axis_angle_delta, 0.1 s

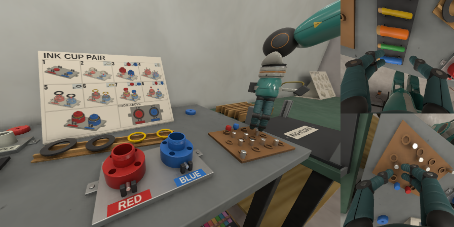R 392 -437 47, -3 6 -100, -51 86 6, 16, tips 0 -17 145, 12 16 147, -12 16 146. L 396 248 115, -1 2 -100, 29 -96 -2, 53, tips 0 36 146, 12 -35 146, -12 -35 146. Base. Head -23 20. Camera 193 -37 209, 86 -37 -34, -40 -92 0

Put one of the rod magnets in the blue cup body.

right position: 0.0 0.0 -1.5; gripper: 1.7; thumb: 0.0 0.0 0.0; index: 0.0 0.0 0.0; middle: 0.0 0.0 0.0
left position: 0.0 0.0 0.0; gripper: 5.3; thumb: 0.0 0.1 0.0; index: 0.0 -0.1 0.0; middle: 0.0 0.0 0.0
base: 0.0 0.0 0.0
head: 0.1 0.0
